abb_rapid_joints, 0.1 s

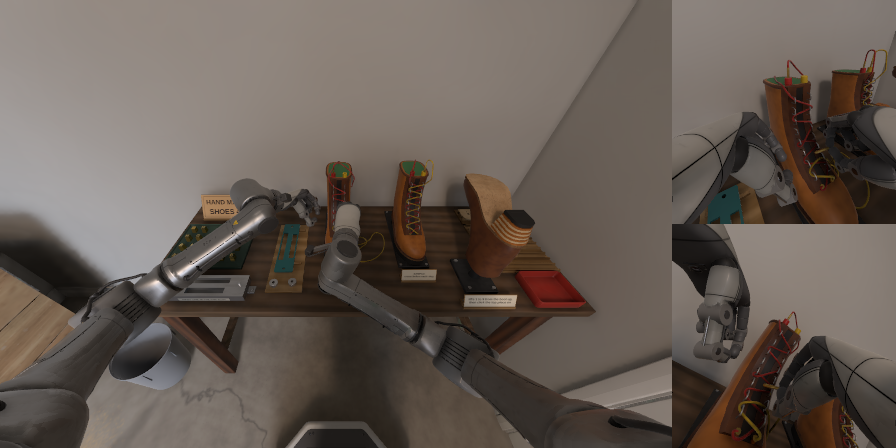R joints 31 12 -50 99 -44 -76 72, 684 -30 146, 70 -10 -71, 70 -13 71, 0, tips 19 44 122, 20 59 124, 7 48 71, -11 45 63. L joints 41 38 -38 108 47 -56 56, 689 62 147, -2 -57 -82, -97 21 -12, 5, tips 17 -35 122, 18 -67 124, 7 -47 80, -11 -44 72. Torso joints 671. Base. Head 0 42. Camera 139 1 616, 74 0 -67, 0 -100 0
T_ROB_R: MoveAbsJ [31.4,11.7,-49.8,99.1,-44.4,-76.0,72.0], vmax, fine, tool0;
T_ROB_R: g_MoveTo 0.0;
T_ROB_R: Set_thumb [18.6,44.4,122.3];
T_ROB_R: Set_index [19.7,58.9,123.7];
T_ROB_R: Set_middle [7.2,47.9,70.9];
T_ROB_R: Set_ring [-10.7,45.4,63.0];
T_ROB_L: MoveAbsJ [40.7,37.7,-38.2,107.9,46.6,-56.1,56.2], vmax, fine, tool0;
T_ROB_L: g_MoveTo 5.5;
T_ROB_L: Set_thumb [17.1,-35.0,122.4];
T_ROB_L: Set_index [18.5,-66.6,124.1];
T_ROB_L: Set_middle [7.0,-46.8,79.9];
T_ROB_L: Set_ring [-10.6,-43.7,71.7];
Set_torso [670.9];
Set_base [0.0,0.0,0.0];
Set_head [0.0,42.0];

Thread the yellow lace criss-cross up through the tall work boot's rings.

T_ROB_R: MoveAbsJ [33.2,12.3,-51.9,96.5,-44.7,-77.6,78.9], vmax, fine, tool0;
T_ROB_R: Set_thumb [19.6,49.4,120.4];
T_ROB_R: Set_index [19.8,54.7,122.0];
T_ROB_R: Set_middle [7.2,47.9,71.0];
T_ROB_R: Set_ring [-10.7,45.4,62.4];
T_ROB_L: MoveAbsJ [41.5,37.3,-37.9,106.3,49.1,-57.0,57.1], vmax, fine, tool0;
T_ROB_L: g_MoveTo 5.7;
T_ROB_L: Set_thumb [17.5,-35.5,122.4];
T_ROB_L: Set_index [18.4,-65.9,123.9];
T_ROB_L: Set_middle [6.9,-47.2,80.3];
T_ROB_L: Set_ring [-10.6,-43.7,71.0];
Set_torso [670.0];
Set_base [-0.1,0.0,0.0];
